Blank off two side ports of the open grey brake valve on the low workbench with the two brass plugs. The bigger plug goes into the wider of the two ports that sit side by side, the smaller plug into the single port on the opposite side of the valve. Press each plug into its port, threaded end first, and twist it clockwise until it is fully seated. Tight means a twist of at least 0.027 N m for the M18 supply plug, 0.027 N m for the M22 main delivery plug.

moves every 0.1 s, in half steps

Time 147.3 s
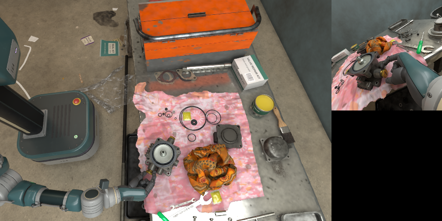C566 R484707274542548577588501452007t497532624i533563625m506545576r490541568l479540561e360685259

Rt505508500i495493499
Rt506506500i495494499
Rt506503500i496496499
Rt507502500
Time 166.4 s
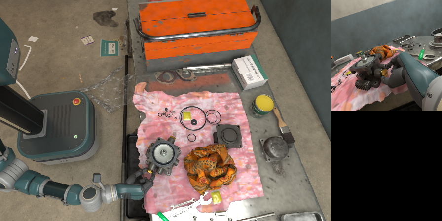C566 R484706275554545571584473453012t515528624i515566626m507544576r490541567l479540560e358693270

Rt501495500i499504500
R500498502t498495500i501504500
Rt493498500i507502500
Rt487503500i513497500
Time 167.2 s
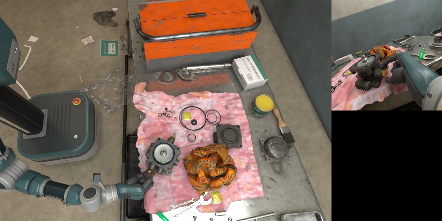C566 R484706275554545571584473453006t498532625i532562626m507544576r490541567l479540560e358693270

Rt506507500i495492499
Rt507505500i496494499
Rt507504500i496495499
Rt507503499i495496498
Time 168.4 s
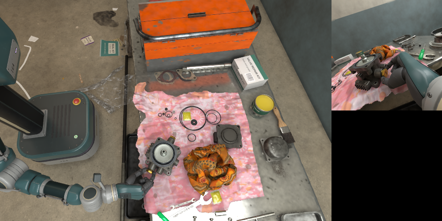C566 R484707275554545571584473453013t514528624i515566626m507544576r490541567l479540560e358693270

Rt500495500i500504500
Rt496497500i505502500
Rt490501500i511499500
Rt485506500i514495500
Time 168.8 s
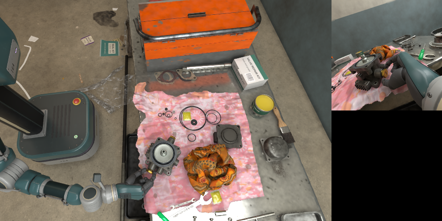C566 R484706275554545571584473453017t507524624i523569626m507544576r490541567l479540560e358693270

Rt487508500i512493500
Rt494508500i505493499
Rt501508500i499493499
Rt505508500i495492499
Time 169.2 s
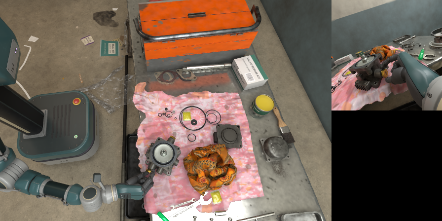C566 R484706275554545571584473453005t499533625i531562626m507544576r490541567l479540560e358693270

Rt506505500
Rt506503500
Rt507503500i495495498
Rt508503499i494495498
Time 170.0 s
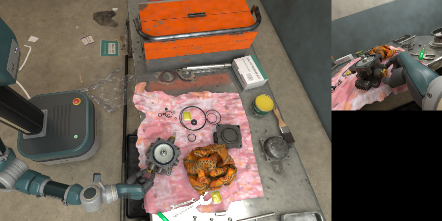C566 R484707275554545571584473453011t510529625i519566626m507544576r490541567l479540560e358693270

Rt508505499i495495499
Rt505499500i497500500
Rt503497499i499502499
Rt501495499i499504499
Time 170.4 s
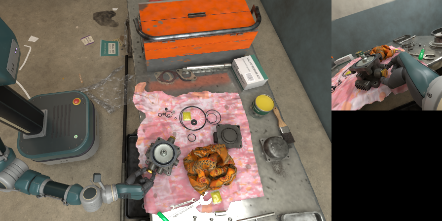C566 R484706275554545571584473453015t515526624i515567626m507544576r490541567l479540560e358693270

Rt497497500i502503500
R498498502t491499500i508501500
Rt486504500i514496500
Rt486507500i514493500
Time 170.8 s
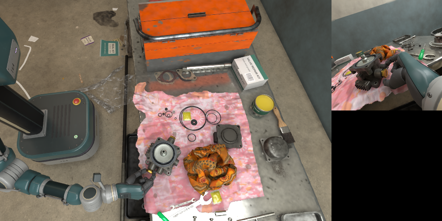C566 R484706275554545571584473453015t503526624i527567626m507544576r490541567l479540560e358693270

Rt491508500i508493500
Rt499508500i501493499
Rt504508500i496492499
Rt506507500i495492499
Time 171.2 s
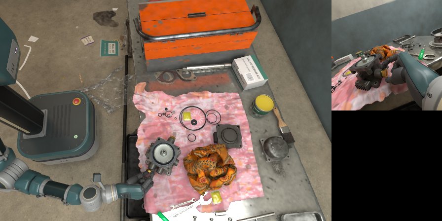C566 R484706275554545571584473453005t499533624i531562626m507544576r490541567l479540560e358693270

Rt506504500i495494499
Rt507503500i495494498
Rt507503500i494495498
Rt509503499i494496498
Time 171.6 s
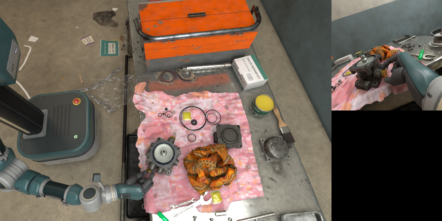C566 R484706275554545571584473453008t502531625i527563626m507544576r490541567l479540560e357693270

Rt509503499i493497498
Rt509503498i493496498
Rt509504498i493495498
R500498500t508504499i495494499
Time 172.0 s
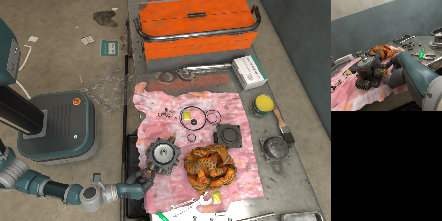C566 R484706275554545571584473453012t511529624i518566626m507544576r490541567l479540560e358693270

Rt507505499i497494499
Rt503498500i498501500
Rt501495500i499504499
Rt499495500i500504499
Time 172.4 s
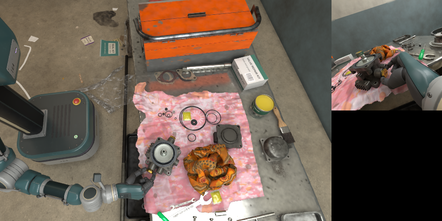C566 R484706275554545571584473453016t515525624i515568626m507544576r490541567l479540560e358693270

Rt494498500i506502500
Rt488502500i512498500
Rt485506500i515494500
Rt489508500i511492500
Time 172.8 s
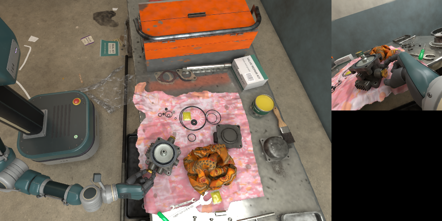C566 R484706275554545571584473453013t500527624i530566626m507544576r490541567l479540560e358693270

Rt496508500i504493500
Rt502508500i497493499
Rt505507500i494492499
Rt506504500i495493499
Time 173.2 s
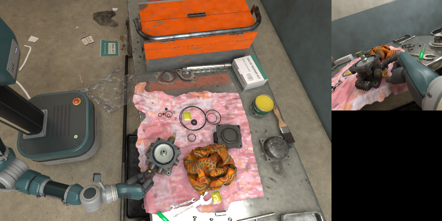C566 R484706275554545571584473453005t499533624i530562626m507544576r490541567l479540560e358693270

Ri496494499
Rt507503500i495495498
Rt508503499i494496498
Rt509502499i493496498
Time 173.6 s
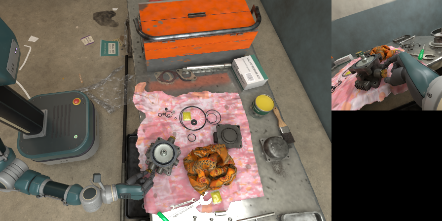C566 R484706275554545571584473453008t503531624i526564626m507544576r490541567l479540560e358693270

Rt510503499i493496498
Rt510503499i493495498
Rt509504499i494495498
hold
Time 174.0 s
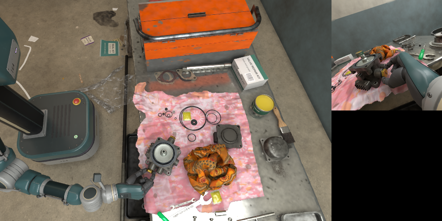C566 R484707275554545571584473453012t511528624i518566626m507544576r490541567l479540560e358693270

Rt503499500i497500500
Rt502496500i499503500
Rt501495500i499504500
Rt497497500i503503500
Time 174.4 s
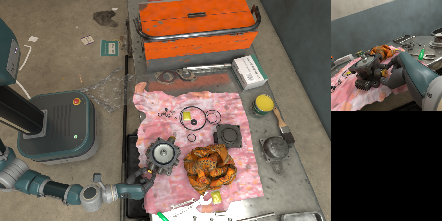C566 R484706275554545571584473453018t514524625i515569626m507544576r490541567l479540560e358693270

Rt490500500i509500500
Rt485505500i514495500
Rt486508500i513493500
Rt493508499i507493499
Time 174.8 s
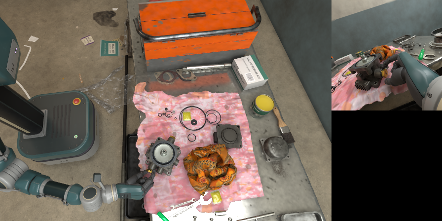C566 R484706275554545571584473453011t498529625i531565626m507544576r490541567l479540560e358693270

Rt501508499i500493499
Rt505508500i496492499
Rt506506500i495492499
Rt506504500i495494499
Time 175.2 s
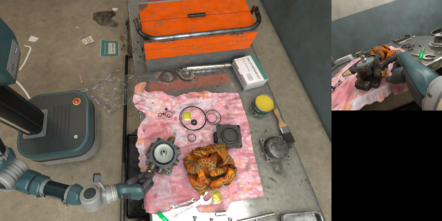C566 R484706275554545571584473453004t499534624i530562627m507544576r490541567l479540560e358693270

Rt507503500
Rt508502500i495495498
Rt509501499i494496498
Rt510501499i493496498
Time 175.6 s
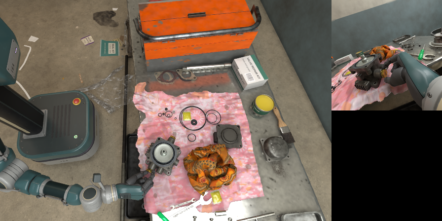C566 R484706275554545571584473453008t504531624i525564626m507544576r490541567l479540560e358693270

Rt510502499i492496498
Rt510503499i493495498
Rt509504499i495495498
hold
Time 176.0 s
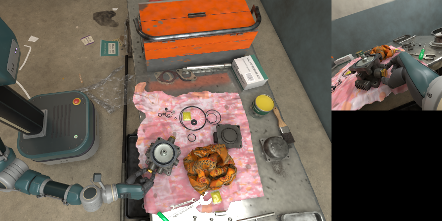C566 R484707275554545571584473453012t513528624i516566626m507544576r490541567l479540560e358693270

Rt502498500i498502500
Rt501495500i499505500
R500498502t499496500i501504500
Rt493498500i507501500
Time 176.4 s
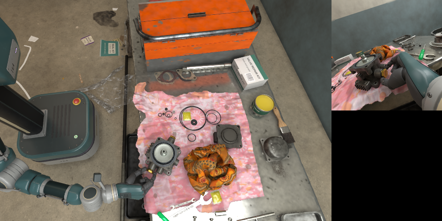C566 R484706275554545571584473453019t514524624i516570626m507544576r490541567l479540560e358693270

Rt487503500i513497500
Rt485507500i514493500
Rt490508500i509492500
Rt497508500i502493500
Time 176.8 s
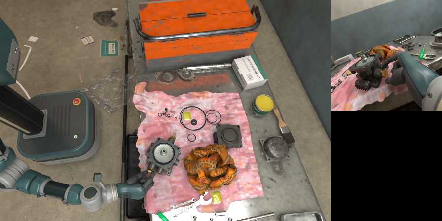C566 R484706275554545571584473453009t498530625i532563626m507544576r490541567l479540560e358693270

Rt503508500i497493499
Rt506507499i495492498
Rt506504500
Rt506503500i495494498
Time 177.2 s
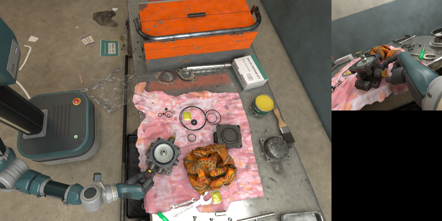C566 R484706275554545571584473453005t500534624i530562626m507544576r490541567l479540560e358693270

Rt507502500i495495498
R498498502t508502499i494496498
Rt510502499i494496498
Rt511502499i493496498
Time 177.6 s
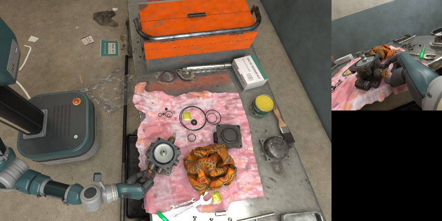C566 R484707275554545571584473453009t503531624i525565626m507544576r490541567l479540560e358693270

Rt511503499i493495498
Rt510504499i494495499
Rt508506499i496495499
Rt504499500i497501500
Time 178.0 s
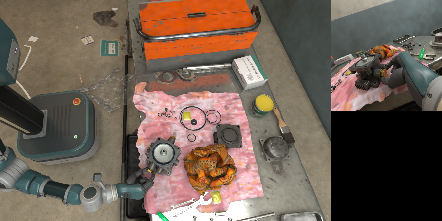C566 R484707275554545571584473453013t513527624i516565626m507544576r490541567l479540560e358693270

Rt502496500i498504500
Rt501496500i500505500
Rt496498500i505503500
Rt489502500i511499500
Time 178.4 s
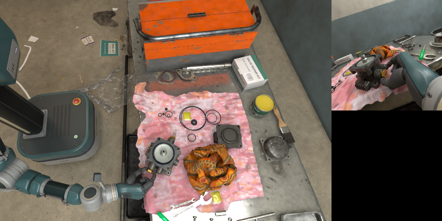C566 R484706275554545571584473453019t512523625i518570626m507544576r490541567l479540560e358693270

Rt485506500i514495500
Rt487508500i512493500
Rt494508500i505493500
Rt502508499i499493499
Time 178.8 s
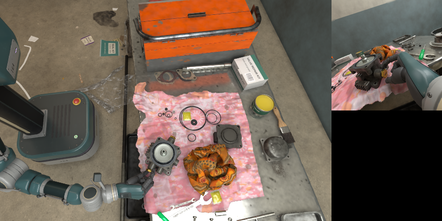C566 R484706275554545571584473453008t497530625i532563626m507544576r490541567l479540560e358693270

Rt506508499i496492498
Rt506504500i495493499
Rt506503500i496494499
hold
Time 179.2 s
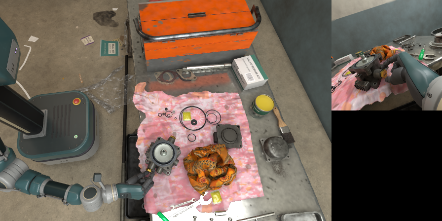C566 R484706275554545571584473453004t500533624i529561626m507544576r490541567l479540560e358693270

Rt506503500i496496498
Rt507502500
Ri496497499
Rt507501499i497499499
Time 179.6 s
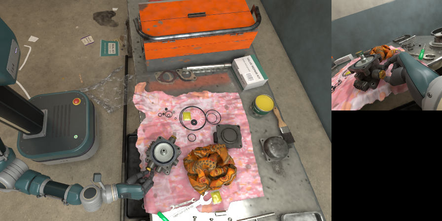C566 R484706275554545571584473453002t504535624i525559625m507544576r490541567l479540560e358693270

Ri497500499
hold
Rt500495501i500505501
Rt499493501i502507501
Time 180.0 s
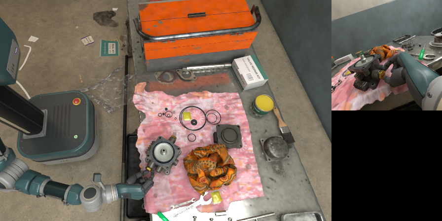C566 R484706275554545571584473453005t506533623i523562625m507544576r490541567l479540560e358693270

Rt498491501i503508501
Rt497494501
Rt495498500i504500500
Rt494503500i506496500
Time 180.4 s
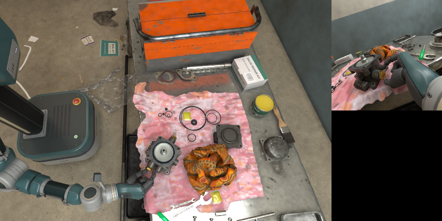C566 R484706275554545571584473453014t501527624i528567626m507544576r490541567l479540560e358693270

Rt494505500i506495500
Rt497505500i503495500
Rt502506500i499495500
Rt505507500i496493499
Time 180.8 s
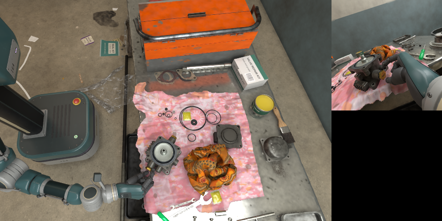C566 R484706275554545571584473453004t499533624i531560626m507544576r490541567l479540560e358693270

Rt506507500i495493499
Rt505503500i497497499
hold
Ri498499499
Rt502499500
Rt502499500
Ri499500500
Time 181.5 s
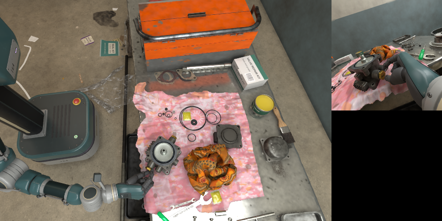C566 R484706275554545571584473453000t504537624i526558625m507544576r490541567l479540560e358693270

Rt502499500
hold
Ri499500500
Rt497494501i502505501
Rt495492501i504507501
hold
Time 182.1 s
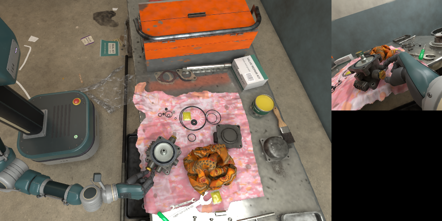C566 R484706275554545571584473453008t501531624i529563626m507544576r490541567l479540560e358693270

Rt496497500i503502500
Rt497500500i503499500
Rt497502500i503498500
Rt499503500i502497500
